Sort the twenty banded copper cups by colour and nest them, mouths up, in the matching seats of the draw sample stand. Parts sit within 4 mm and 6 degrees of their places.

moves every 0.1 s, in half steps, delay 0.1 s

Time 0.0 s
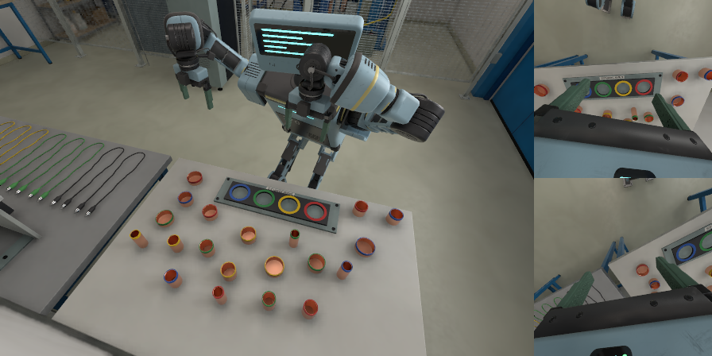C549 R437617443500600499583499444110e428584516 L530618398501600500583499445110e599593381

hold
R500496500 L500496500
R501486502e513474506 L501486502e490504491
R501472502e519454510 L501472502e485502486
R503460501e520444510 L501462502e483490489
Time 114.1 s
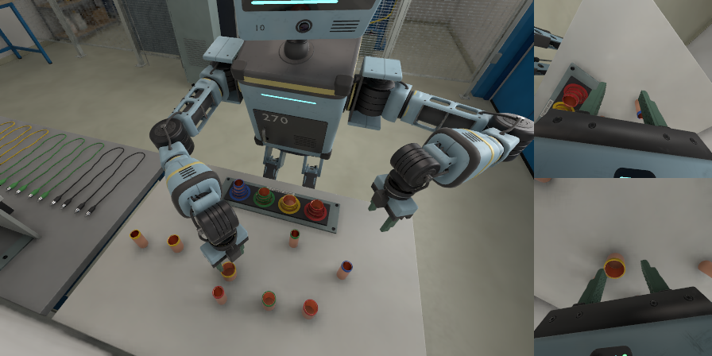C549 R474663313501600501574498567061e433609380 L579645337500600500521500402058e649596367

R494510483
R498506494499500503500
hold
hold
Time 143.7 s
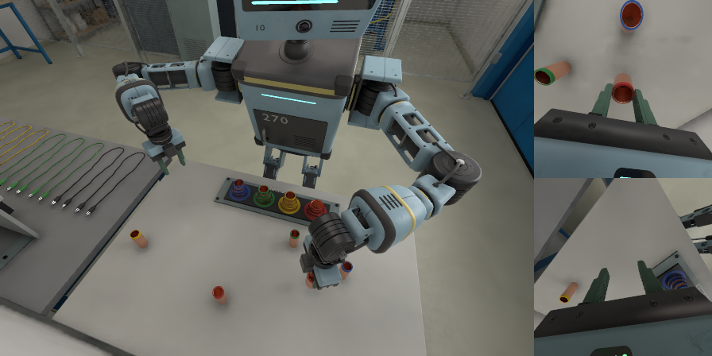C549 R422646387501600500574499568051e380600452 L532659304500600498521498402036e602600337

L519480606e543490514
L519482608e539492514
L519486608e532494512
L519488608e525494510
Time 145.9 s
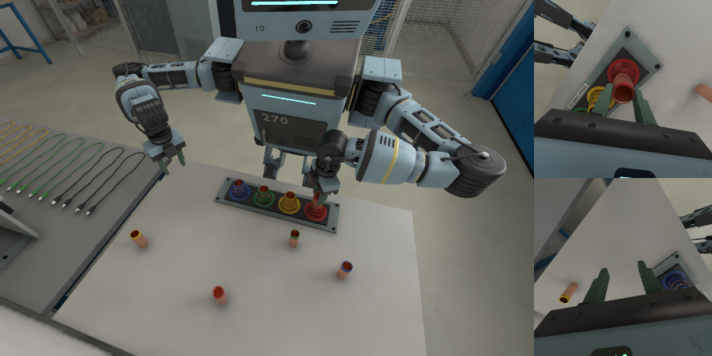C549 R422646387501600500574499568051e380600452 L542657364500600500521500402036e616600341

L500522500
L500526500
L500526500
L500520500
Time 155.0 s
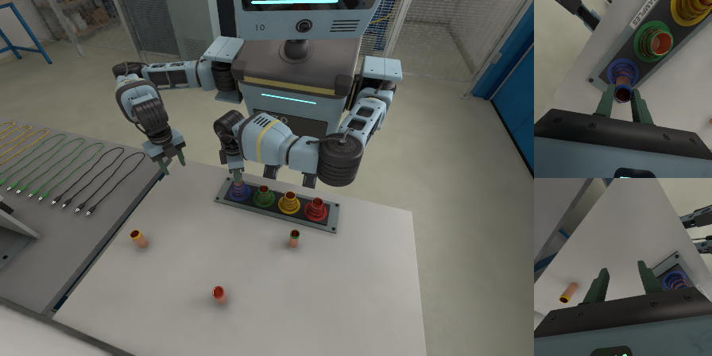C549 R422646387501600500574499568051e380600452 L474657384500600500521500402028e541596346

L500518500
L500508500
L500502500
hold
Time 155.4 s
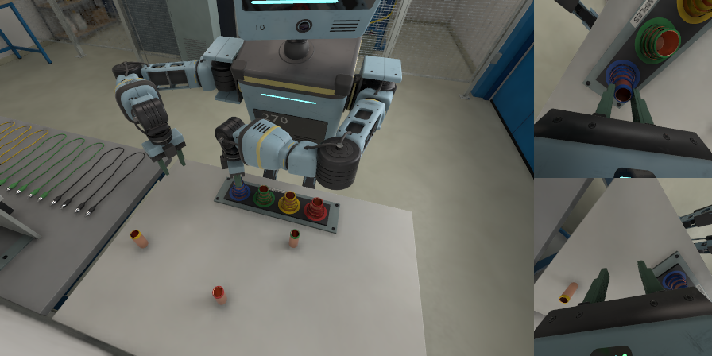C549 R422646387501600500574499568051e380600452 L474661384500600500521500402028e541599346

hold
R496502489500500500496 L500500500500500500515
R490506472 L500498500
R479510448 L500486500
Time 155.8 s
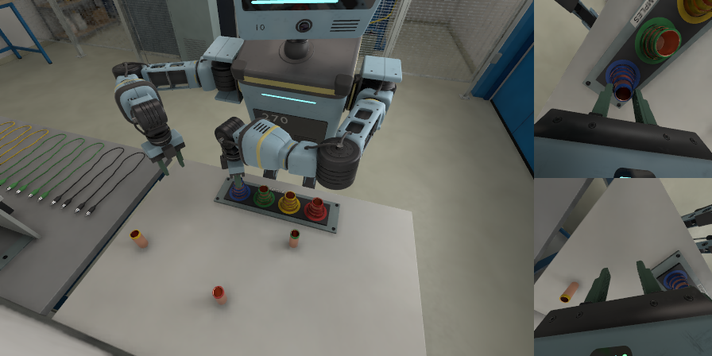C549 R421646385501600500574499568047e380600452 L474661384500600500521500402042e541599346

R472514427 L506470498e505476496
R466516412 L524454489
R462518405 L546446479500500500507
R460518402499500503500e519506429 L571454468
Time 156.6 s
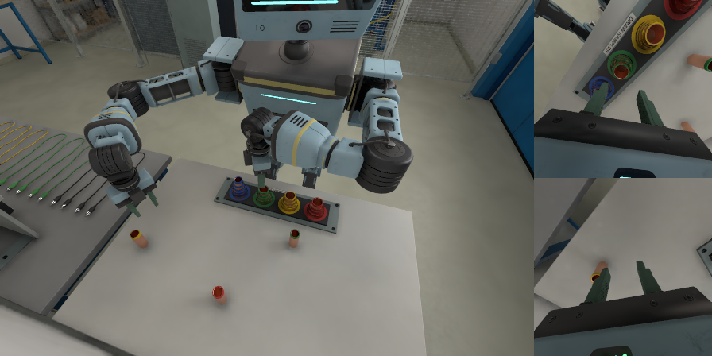C549 R407653351501600501574499568047e387604425 L494648375500600500521500402050e562591338

R472518429 L603494455e617494490
R483514453 L602496457e618496498
R488510472 L601496455e622498507
R493506487 L601498455
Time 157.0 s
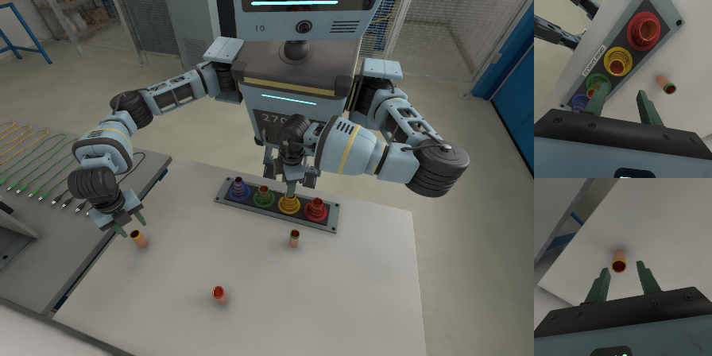C549 R401657335501600501574499567047e393606412 L519646364500600500521500402050e587590335

L601496455
L603498457
L603498455
L600500453e609504556
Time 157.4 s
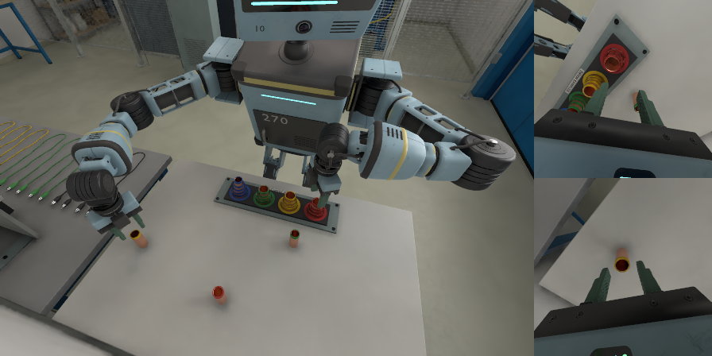C549 R400658334500600500574500568047e394606411 L541646354500600500521500402050e614592341

L598500454498500501500e599502564
L599498456
L599500456
L591500459
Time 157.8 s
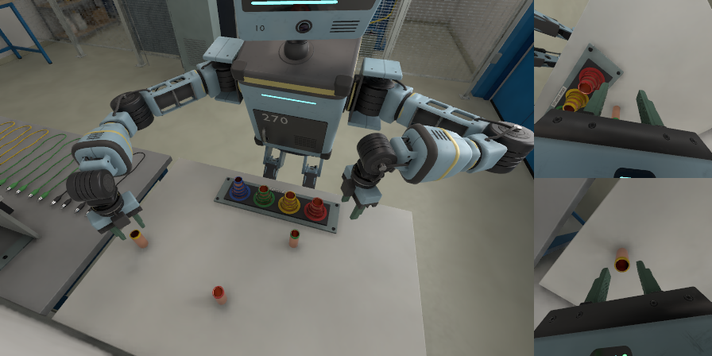C549 R400658334500600500574500568047e394606411 L563645344499600500521500402050e637593354

L576500464
L553498475
L531500485
L514500493
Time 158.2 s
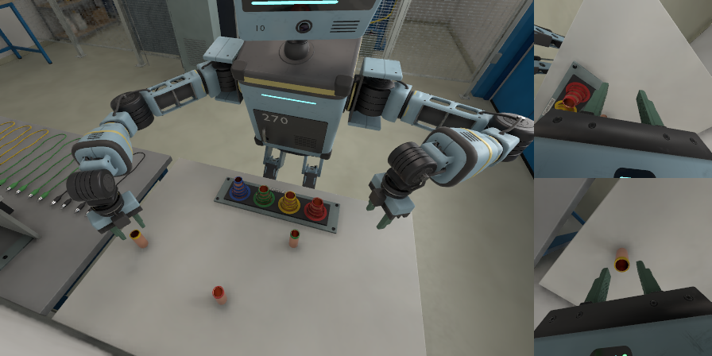C549 R401657334500600500574500568047e394606411 L577645338499600500520500402050e649595366

hold
hold
hold
R499508498
R497516499
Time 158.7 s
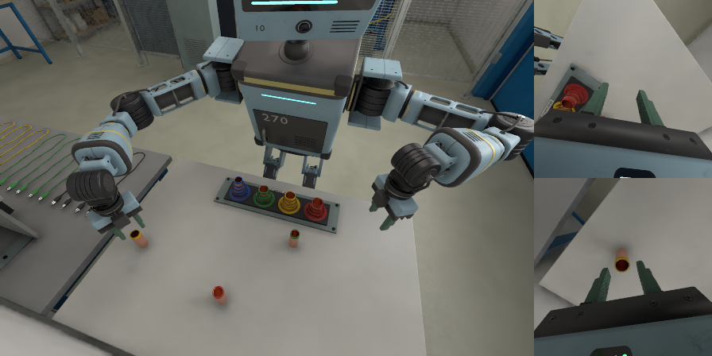C549 R400658334500600500574500567047e394606411 L579645337500600500521500402050e650595367

R497526499
R500530500
R500526500
R500518500
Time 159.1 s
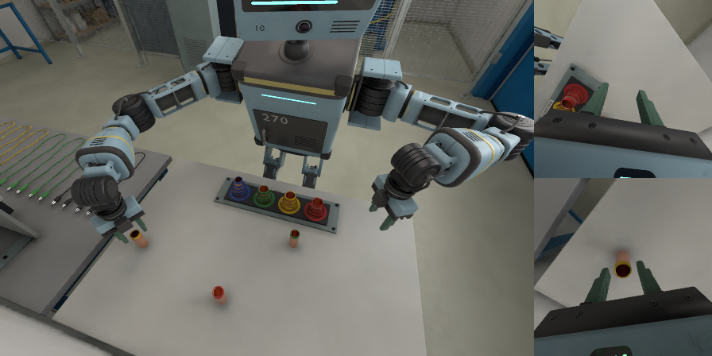C549 R400663334501600500574499567047e394608411 L579645337500600500521500402050e650595367

hold
hold
hold
R500500500500500500471
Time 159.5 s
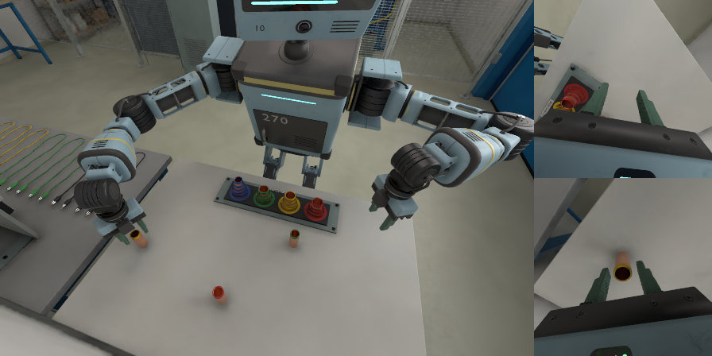C549 R400665334500600500574500567047e395609411 L579645337500600500521500402050e650595367

hold
hold
hold
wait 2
R507490502
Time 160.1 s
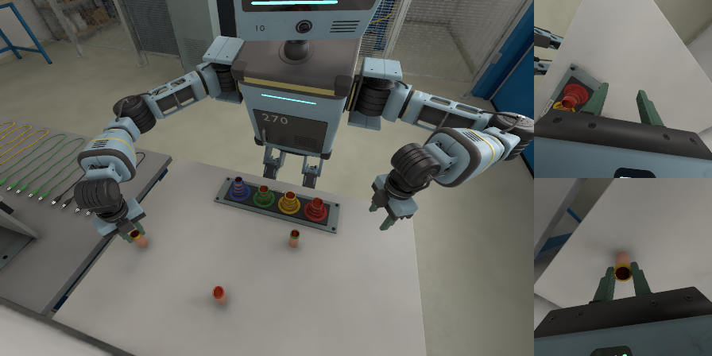C549 R400665334500600500574500567028e395609411 L579645337500600500521500402050e650595367

R519480506
R545472514e494484506
R569468522
R589468528
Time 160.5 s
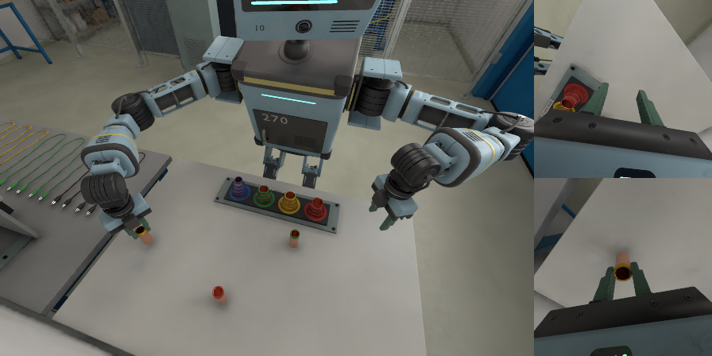C549 R405662335500600500574500567028e394608412 L579645337500600500521500402050e650595367

R598472531
R600476530
R600478530
R601480532e512494481
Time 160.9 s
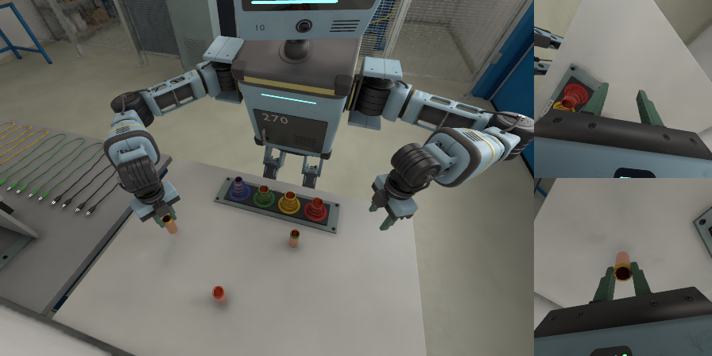C549 R428655342500600500574500567028e394606412 L579645337500600500521500402050e650595367

R601480532e515492476
R603482531e521496469
R601484532e526498465
R600482530e531496461
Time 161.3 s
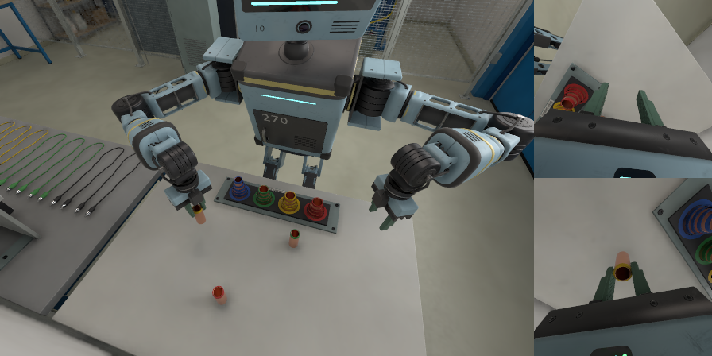C549 R447652348500600500574500567028e397606407 L579645337500600500521500402050e650595367

R601484532e540498456
R601486532501500497500e543498455
R601486532
R601488532
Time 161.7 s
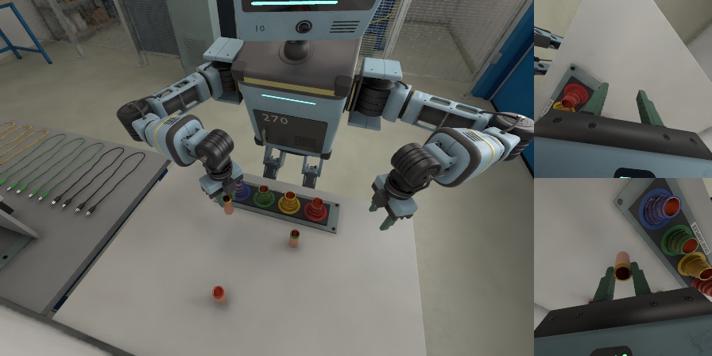C549 R472648356500600500574500567028e405605397 L579645337500600500521500402050e650595367

R601486532
R601488534
R601488532
R601490532
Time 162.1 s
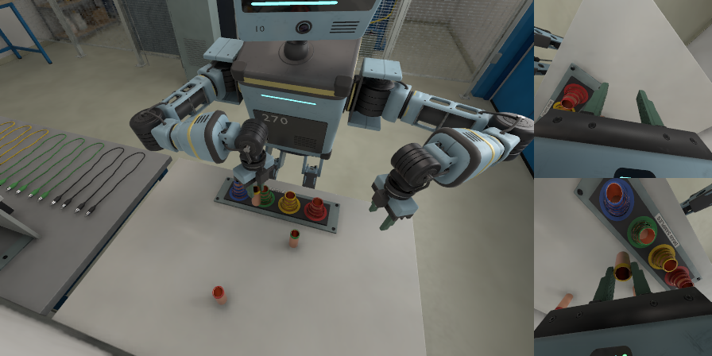C549 R494646363500600500574500567028e419604386 L579645337500600500521500402050e650595367

R598492531
R589494528
R575496524e567490478
R550500516
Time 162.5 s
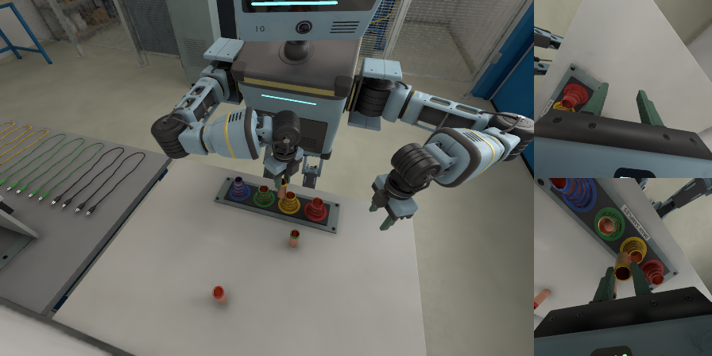C549 R514644369500600501574500567028e436604378 L579645337500600500521500402050e650595367

R529502509
R512504504
hold
hold
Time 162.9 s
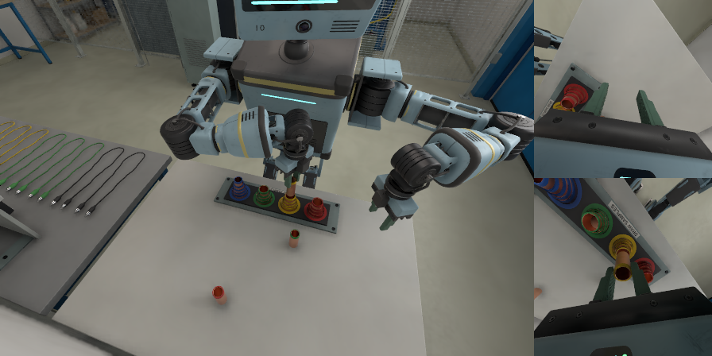C549 R520645371500600500574499567028e443603376 L579645337500600500521500402050e650595367

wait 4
R500506500
R501514502
R501518502
R501516502
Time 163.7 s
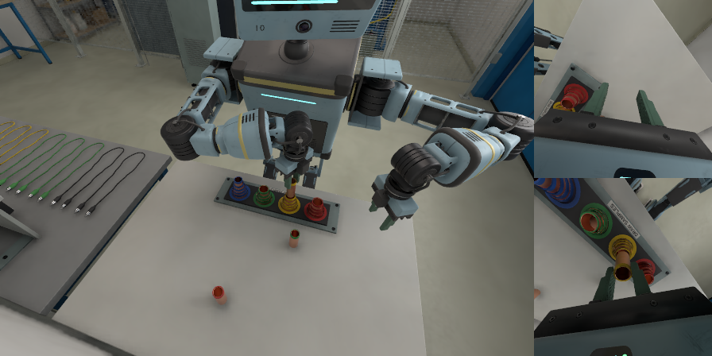C549 R520647371500600500574499567028e443604376 L579645337500600500521500402050e650595367

R500518500
R500518500
R500524500
R501532502
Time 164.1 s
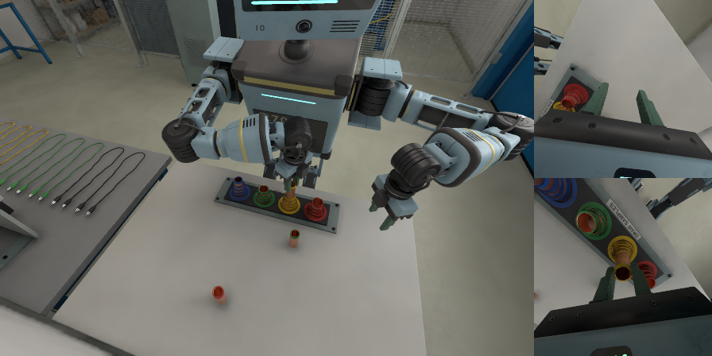C549 R520651371500600500574499567028e443606376 L579645337500600500521500402050e650595367

R498536501
R498534501
R500528500
R500520500
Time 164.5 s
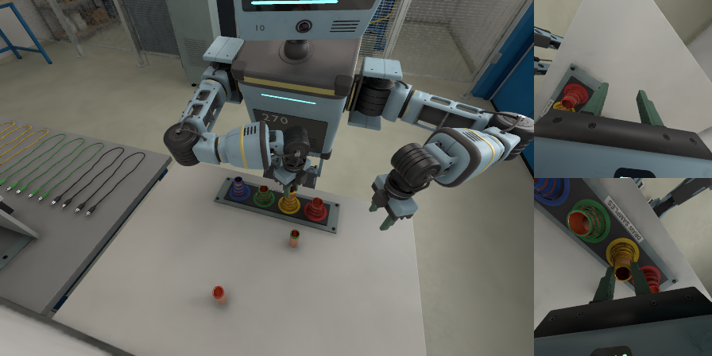C549 R520659371500600500574499567028e443610377 L579645337500600500521500402050e650595367

R500510500
R500502500
hold
hold
R500500500500500500515
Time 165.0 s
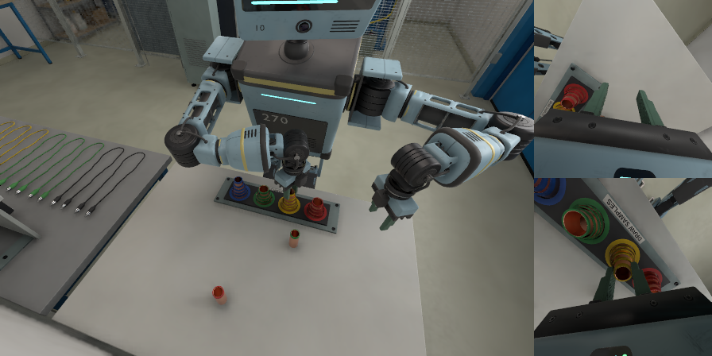C549 R520661371500600500574499567028e442612377 L579645337500600500521500402050e650595367

hold
hold
hold
R500498500
R500488500
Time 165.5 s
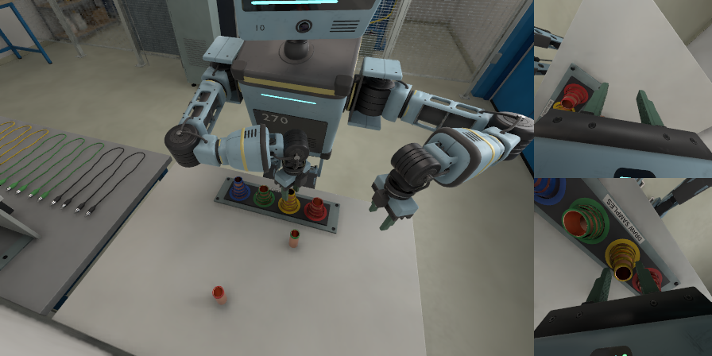C549 R520661371501600500574499567043e442612377 L579645337500600500521500402050e650595367

R501474496
R501462480
R503460461500500500504
R505476432
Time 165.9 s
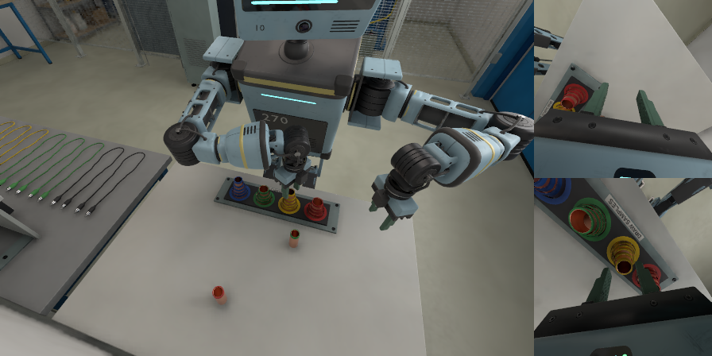C549 R520656369500600500574499567043e443609377 L579645337500600500521500402050e650595367

R507494408
R508506397e531486491
R509512399
R508514410498500501500
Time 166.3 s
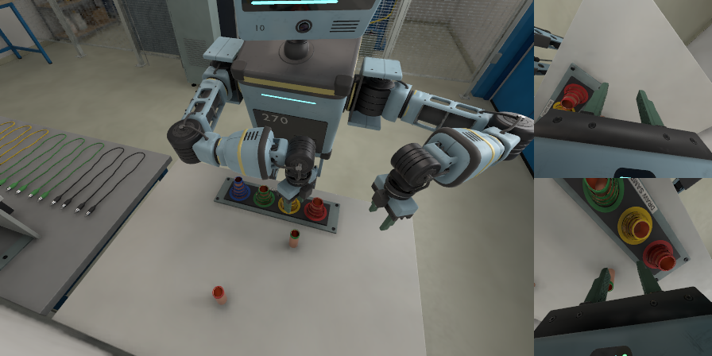C549 R521653352501600501574499567047e448606375 L579645337500600500521500402050e650595367

R506516428
R504518452
R502518476
R500510489
